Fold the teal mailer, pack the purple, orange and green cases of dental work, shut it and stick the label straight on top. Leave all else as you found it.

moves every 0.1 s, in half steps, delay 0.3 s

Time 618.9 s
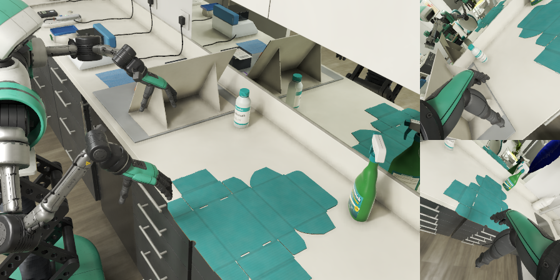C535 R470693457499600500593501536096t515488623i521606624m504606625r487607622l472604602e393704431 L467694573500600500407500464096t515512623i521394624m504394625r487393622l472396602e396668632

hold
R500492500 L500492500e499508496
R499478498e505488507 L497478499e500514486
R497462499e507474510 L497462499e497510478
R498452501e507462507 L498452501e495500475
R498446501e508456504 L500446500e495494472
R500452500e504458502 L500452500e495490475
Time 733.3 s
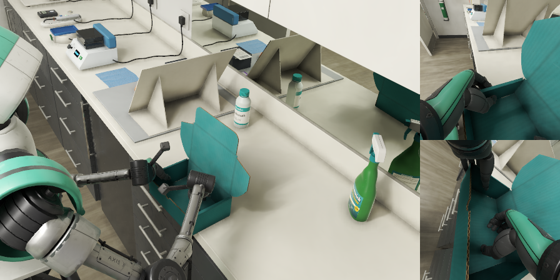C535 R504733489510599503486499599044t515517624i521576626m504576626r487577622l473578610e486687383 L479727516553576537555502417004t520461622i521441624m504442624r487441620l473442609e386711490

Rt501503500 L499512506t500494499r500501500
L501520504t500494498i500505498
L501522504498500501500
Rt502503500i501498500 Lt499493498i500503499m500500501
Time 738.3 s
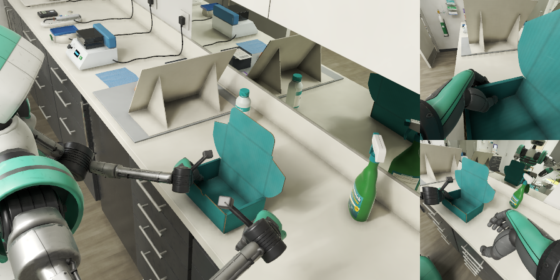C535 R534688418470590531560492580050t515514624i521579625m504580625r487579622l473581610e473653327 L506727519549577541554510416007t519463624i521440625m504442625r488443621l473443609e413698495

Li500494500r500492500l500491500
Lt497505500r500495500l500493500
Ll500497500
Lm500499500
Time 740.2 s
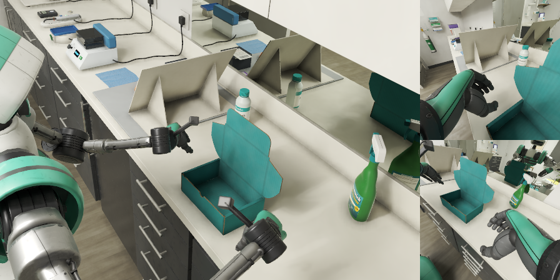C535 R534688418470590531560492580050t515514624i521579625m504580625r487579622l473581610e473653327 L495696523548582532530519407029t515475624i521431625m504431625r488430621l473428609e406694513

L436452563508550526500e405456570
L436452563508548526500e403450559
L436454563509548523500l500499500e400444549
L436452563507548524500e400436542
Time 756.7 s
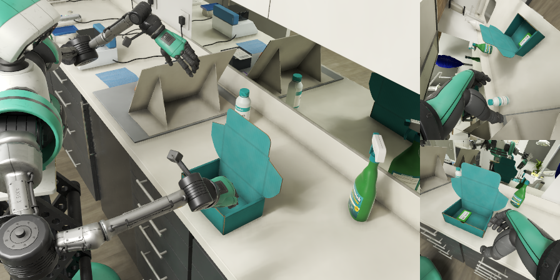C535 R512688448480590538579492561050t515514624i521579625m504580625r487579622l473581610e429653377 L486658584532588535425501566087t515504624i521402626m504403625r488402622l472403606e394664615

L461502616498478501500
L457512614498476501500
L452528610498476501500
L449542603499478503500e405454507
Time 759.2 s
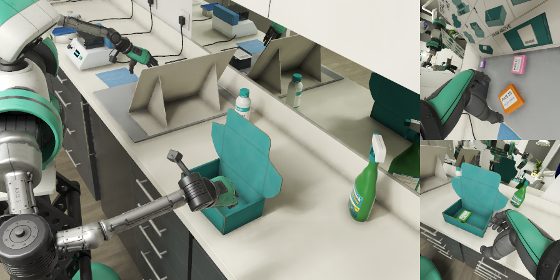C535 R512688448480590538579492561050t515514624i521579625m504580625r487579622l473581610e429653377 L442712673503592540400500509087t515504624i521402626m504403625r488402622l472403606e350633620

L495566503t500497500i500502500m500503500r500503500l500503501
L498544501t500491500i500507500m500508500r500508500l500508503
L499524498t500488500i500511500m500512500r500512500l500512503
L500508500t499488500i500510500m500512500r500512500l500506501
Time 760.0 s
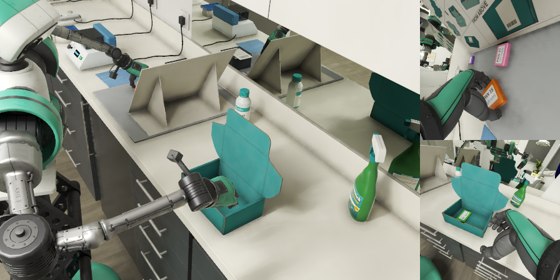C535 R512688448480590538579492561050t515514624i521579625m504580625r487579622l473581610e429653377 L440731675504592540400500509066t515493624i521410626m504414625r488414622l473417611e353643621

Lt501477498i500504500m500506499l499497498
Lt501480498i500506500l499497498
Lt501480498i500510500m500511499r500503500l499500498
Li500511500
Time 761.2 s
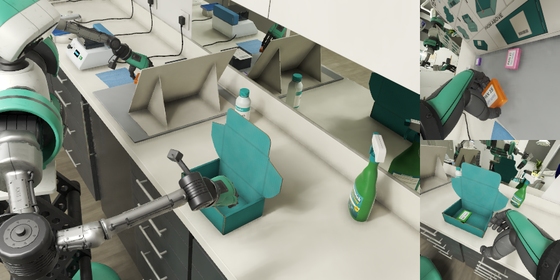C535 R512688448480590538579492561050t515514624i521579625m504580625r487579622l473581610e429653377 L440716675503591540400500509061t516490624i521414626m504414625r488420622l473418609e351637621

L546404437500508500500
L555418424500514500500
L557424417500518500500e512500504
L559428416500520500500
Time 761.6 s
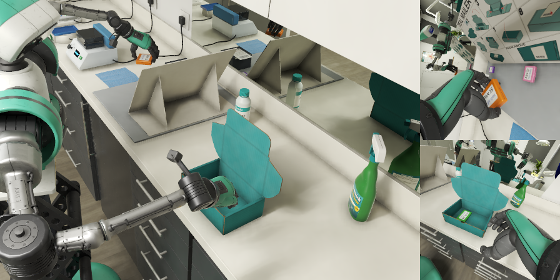C535 R512688448480590538579492561050t515514624i521579625m504580625r487579622l473581610e429653377 L445690667504591540401500510061t516490624i521414626m504414625r488420622l473418609e347626618

L555434421497518499500
L551438429497516499500
L547442431500516500500e557618524
L548442428500516500500
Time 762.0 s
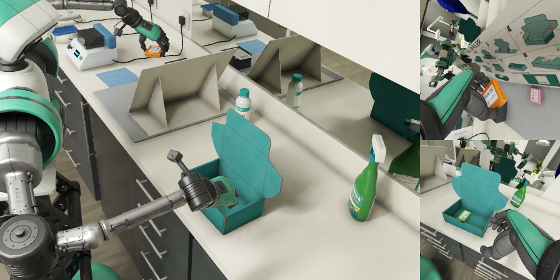C535 R512688448480590538579492561050t515514624i521579625m504580625r487579622l473581610e429653377 L458674649509591540403499524061t516490624i521414626m504414625r488420622l473418609e349626618

L554440417499518498500
L554452402500520500500
L552462389500520500500t498479498i501509500m500510499
L548476382500520500500
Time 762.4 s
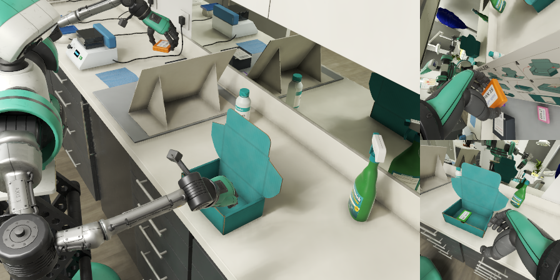C535 R512688448480590538579492561050t515514624i521579625m504580625r487579622l473581610e429653377 L469661633514592538407500535061t516490624i521414626m504415625r488420622l473418609e361648622

L542492381500520500500
L538504382500520500500
L533514383499520498500
L525528381499522498500
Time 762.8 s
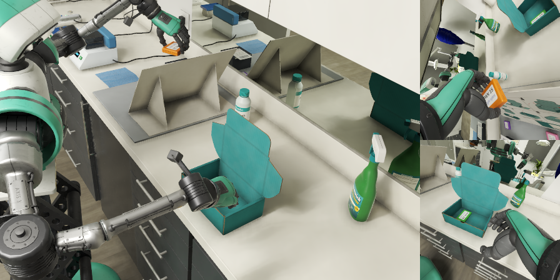C535 R512688448480590538579492561050t515514624i521579625m504580625r487579622l473581610e429653377 L480654609520591535413500549061t515490625i521414626m504415626r488420622l473418609e382657620

L521540382500522500500t501479497
L516550385500520500500
L512554387499520498500
L511556388497520499500
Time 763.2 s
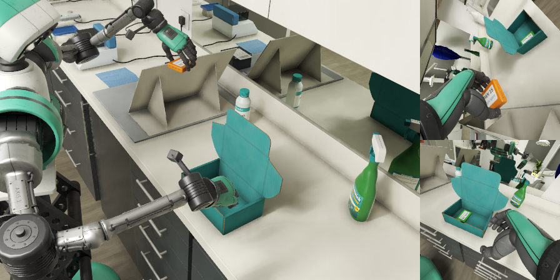C535 R512688448480590538579492561050t515514624i521579625m504580625r487579622l473581610e429653377 L487659583525591532422500562061t515490625i521414626m504415626r488420622l473418609e395661615

L511556388498520501500
L515554388500520500500
L524554389499520498500
L535552391499516498500
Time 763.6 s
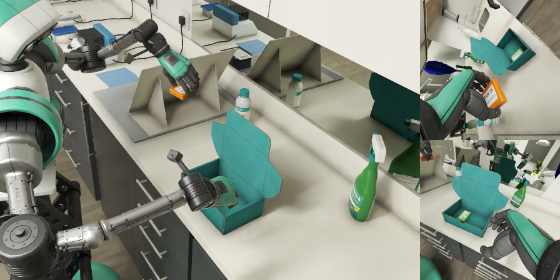C535 R512688448480590538579492561050t515514624i521579625m504580625r487579622l473581610e429653377 L490671558529592528432500573061t515490624i521414626m504414626r488420622l473418609e404668609

L547550395499510498500
L562544399499506498500
L570542404
L574542406
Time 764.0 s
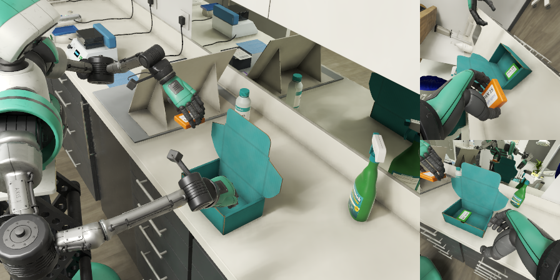C535 R512688448480590538579492561050t515514624i521579625m504580625r487579622l473581610e429653377 L496683533533592524442500581061t515490624i521414626m504414626r488420622l473418609e414674598

L576542406
L576540406
L573546409499500498500e540480407
L567558413e537464416
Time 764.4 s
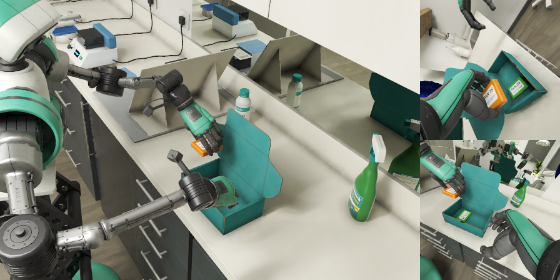C535 R512688448480590538579492561050t515514624i521579625m504580625r487579622l473581610e429653377 L511692512533592523443499582061t515490624i521414626m504414626r488420622l473418609e427676580

L557576432e530456434
L536598463e517470462
L518608490e506488481
L508598504e500506486
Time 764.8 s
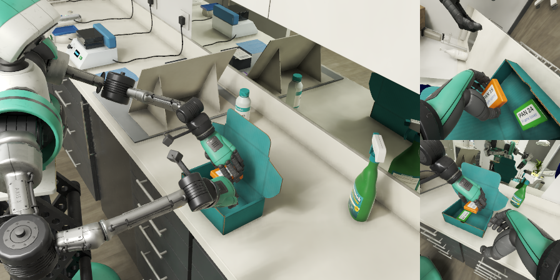C535 R512688448480590538579492561050t515514624i521579625m504580625r487579622l473581610e429653377 L526704492532592523443499582061t515490624i521414626m504414626r488420622l473418609e436670560

L505576507
L501554504
L498532501t501487499i499505500m500506499r500502500
L501514502t500498500i500501500m500501500r500501500
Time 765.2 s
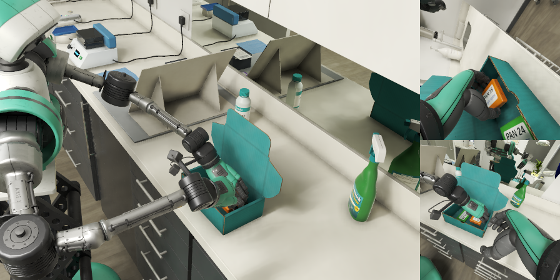C535 R512688448480590538579492561050t515514624i521579625m504580625r487579622l473581610e429653377 L530725489533591523443499582061t515490624i521414626m504414626r488420622l473418609e438667552

Lt500501500i500499500m500499500r500499500l500499500
Lt500501500i501498500m500498500r500498500l500498500
Lt500501500i501497500m500498500r500496500l500497500
Lt500502500i501497500m500497500r500496500l500497500
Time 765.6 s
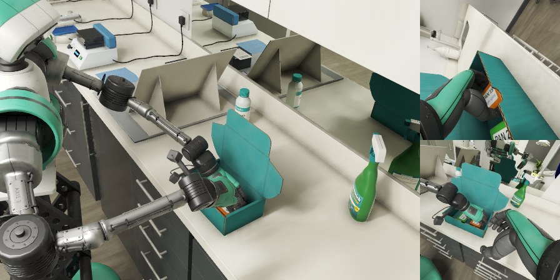C535 R512688448480590538579492561050t515514624i521579625m504580625r487579622l473581610e429653377 L530731489534591523443500582062t516492624i521414626m504414626r488420622l473418609e437670550

Lt500509500i500491500m500492500r500489500l500490499
Li500489500m500490500r500489500l500490498
Lt500505500i500489499m500491499
Li500493499m500494499
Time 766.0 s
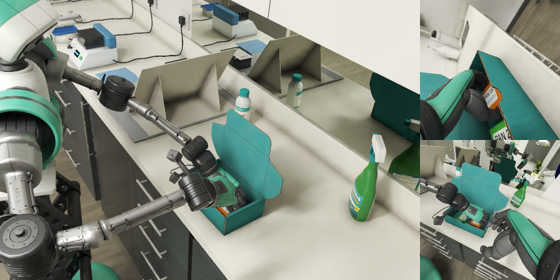C535 R512688448480590538579492561050t515514624i521579625m504580625r487579622l473581610e429653377 L530731489534591522443501582067t516494624i521412626m504412626r488416622l473414609e437670550

Li500498499m500497499
Li500501500m500499499
Li500504501
Li500504501m500501500
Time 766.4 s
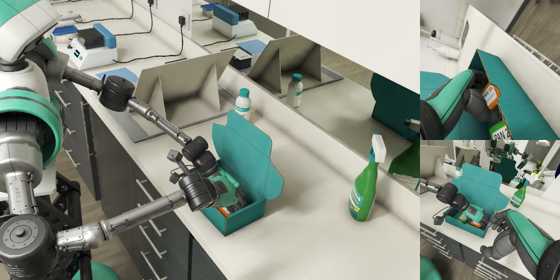C535 R512688448480590538579492561050t515514624i521579625m504580625r487579622l473581610e429653377 L530732489533592523443500582084t515500624i521399625m504402625r488406622l473405607e437670550

Li500505501m500501500
Lm500501500
Lm500501500
Li500503500m500501500
Lm500501500
Li501502500
Lm500502501
L499500503
Lm500501500
L498502501
Li500501500
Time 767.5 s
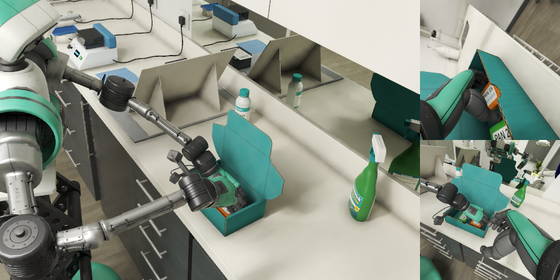C535 R512688448480590538579492561050t515514624i521579625m504580625r487579622l473581610e429653377 L530731489533591523443500582080t515500624i521405625m504405625r488406622l473405607e437670550

hold
L498500501i501500500
L500488500
L500472500
L500450500i500501500
L500432500t500499500i499503500m500502500l500501501e515458521
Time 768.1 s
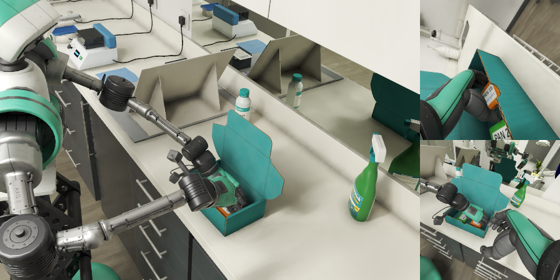C535 R512688448480590538579492561050t515514624i521579625m504580625r487579622l473581610e429653377 L530731489533591523443501582080t515500624i521404625m504406625r488406622l473405607e437670551

L496408501t500495500i499506500m500505500r500504500l500504502e516444530
L486390505i499506500m500505500e513446540
L460400530t499495500i500506500m500505500l500503501
L434426562t499499500i500501500m500501500r500504500l500502501
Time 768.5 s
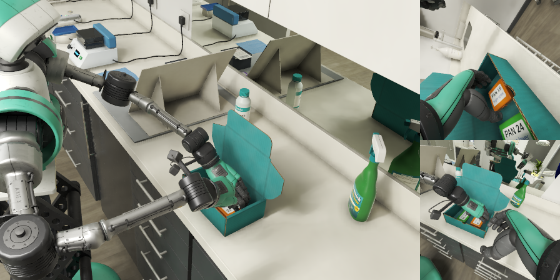C535 R512688448480590538579492561050t515514624i521579625m504580625r487579622l473581610e429653377 L530722489534591523443500582079t515500624i522406625m504406625r488406622l473405607e439665554

L418444583t500492500i500504500m500502500
L413450589t501500500i500501500m500500501
L413450589t500494500i500505500m500502500e447478607
L415452585501498502500t500502500i500499500m500501500e440474599
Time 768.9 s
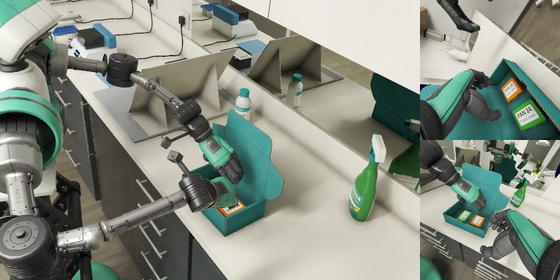C535 R512688448480590538579492561050t515514624i521579625m504580625r487579622l473581610e429653377 L522702495534591523443500582068t515495624i521412625m504412625r488410622l473411609e438657570

L417452584497484502500i500499500
L419452587492466503500
L431448594489458502500
L442446600487454502500
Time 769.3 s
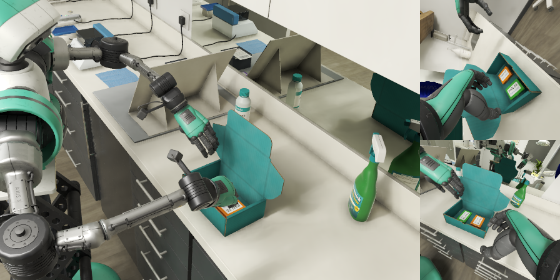C535 R512688448480590538579492561050t515514624i521579625m504580625r487579622l473581610e429653377 L503691515534591523443501582061t515491625i521416625m504413625r488413622l473411609e427653594

L460444608487454502500
L478442612488454501500e428472547
L489440614488454501500e436470534
L494440615488454501500e438476530
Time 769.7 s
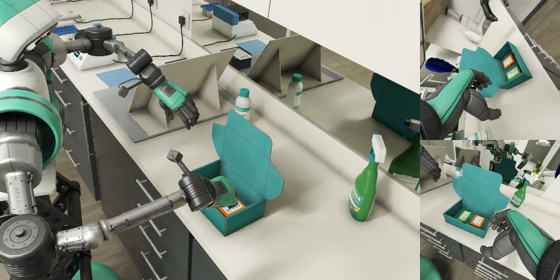C535 R512688448480590538579492561050t515514624i521579625m504580625r487579622l473581610e429653377 L487680534528593523422507563064t515493625i521414625m504413625r488413622l473411609e411650610

L495440617488454501500e444478524
L494444618487454502500e449482518
L492444619487454499500e451484514
L486452621487456499500e452486511
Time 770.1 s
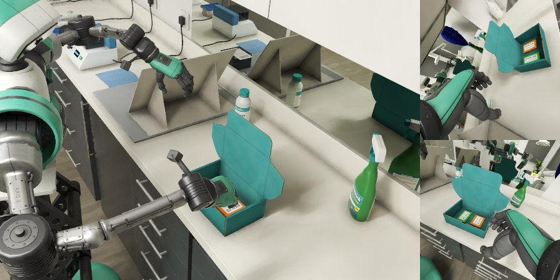C535 R512688448480590538579492561050t515514624i521579625m504580625r487579622l473581610e429653377 L484667559520595522406512532064t515493625i521414625m504413625r488413622l473411609e396644618

L477470622488456501500e445490511
L471482624488456501500e441492509
L464494624489454498500
L460506622489454498500
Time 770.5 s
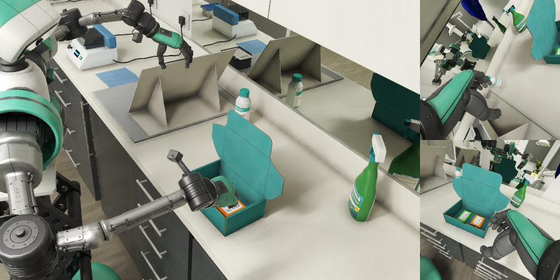C535 R512688448480590538579492561050t515514624i521579625m504580625r487579622l473581610e429653377 L482656585513598518401514497064t515493625i521414625m504413625r488413622l473411609e384641622

L459510618490458500500
L462508611490460500500
L468506595490466500500
L475504573493474500500
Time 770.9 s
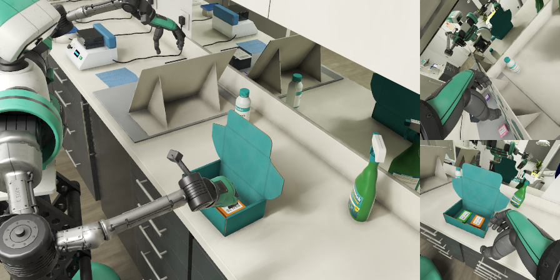C535 R512688448480590538579492561050t515514624i521579625m504580625r487579622l473581610e429653377 L474654612509599512408513463064t515493625i521414625m504413625r488413622l473411609e371640623

L485504542498484501500
L495502513500494500500
hold
L502498499
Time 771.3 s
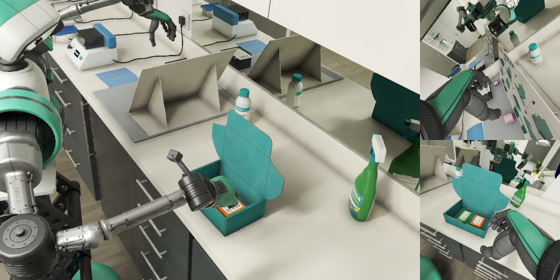C535 R512688448480590538579492561050t515514624i521579625m504580625r487579622l473581610e429653377 L467656633507600506420509440064t515493625i521414625m504413625r488413622l473411609e364640623

hold
B499504496
B497513488
B495523479
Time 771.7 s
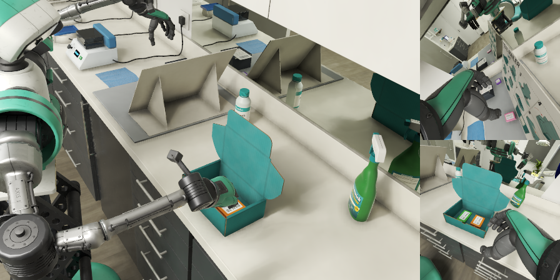C535 R512688448480590538579492561050t515514624i521579625m504580625r487579622l473581610e429653377 L466656634507600506422509438064t515493625i521414625m504413625r488413622l473411609e363640623

B493531472
B492538466
B491542462
B491544460
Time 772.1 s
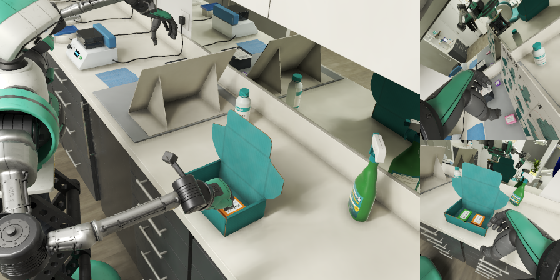C535 R508688447481590539581492558050t515514624i521579625m504580625r487579622l473581610e422653380 L469656635507600506420509441064t515493625i521414625m504413625r488413622l473411609e365640628

B491542461
B492538465
B493531471
B495523479
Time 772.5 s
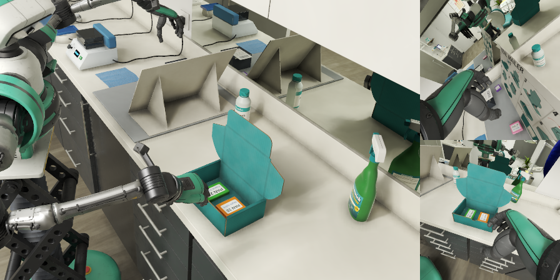C535 R493688451486590540587492549050t515514624i521579625m504580625r487579622l473581610e400653392 L475656642508600505414509450064t515493625i521414625m504413625r488413622l473411609e371640645

B497512488
hold
hold
hold
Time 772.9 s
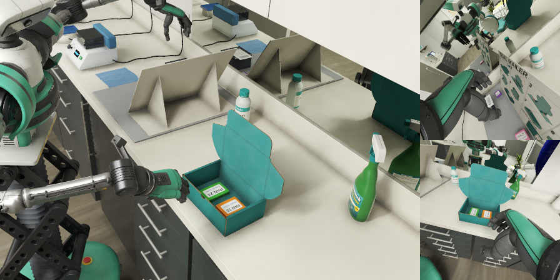C535 R482687454489591541591492541050t515514624i521579625m504580625r487579622l473581610e384653403 L480657646508600504410509458064t515493625i521414625m504413625r488413622l473411609e378640658

hold
hold
L519536538500496500500i500501500r500501500l500501500
L539570568500492500500t500496500i500503500m500501500
